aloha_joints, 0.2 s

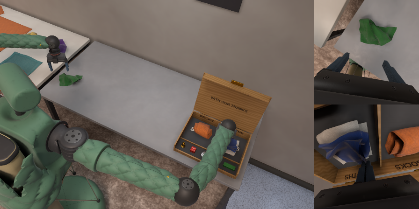R joints 85 92 -97 87 -88 53 -3, 663 -873 873, 42 -2 -91, 5 100 0, 2. L joints 107 65 -110 123 -79 83 -98, 608 313 963, -13 -7 -99, 45 -89 0, 98. Torso joints 625. Base. Camera -353 -814 2258, 58 23 -78, 42 -91 4
[1.860, 1.140, -1.916, 2.144, -1.374, 1.452, -1.708, 0.89, 1.486, 1.610, -1.690, 1.520, -1.534, 0.928, -0.050, 0.02, 0.625, 0.000, 0.000, 0.000]

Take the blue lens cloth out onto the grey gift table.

[1.860, 1.140, -1.916, 2.143, -1.374, 1.452, -1.708, 0.89, 1.501, 1.641, -1.650, 1.551, -1.540, 0.984, -0.049, 0.00, 0.625, 0.000, 0.000, 0.000]
